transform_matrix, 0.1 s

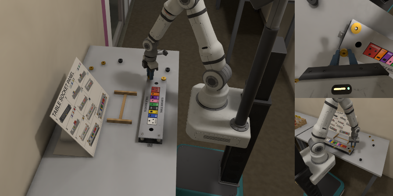R 417 -157 65, 0 0 -100, -58 82 0, 26. Base. Camera 179 1176 1145, 14 -72 -68, -98 -20 1
matrix: -0.815 -0.579 -0.004 0.417 -0.579 0.816 -0.002 -0.157 0.004 0.001 -1.000 0.065; gripper: 0.026
base: 0.000 0.000 0.000

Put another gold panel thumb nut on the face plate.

matrix: -0.998 -0.067 0.004 0.418 -0.067 0.998 0.001 -0.157 -0.004 0.001 -1.000 0.064; gripper: 0.021
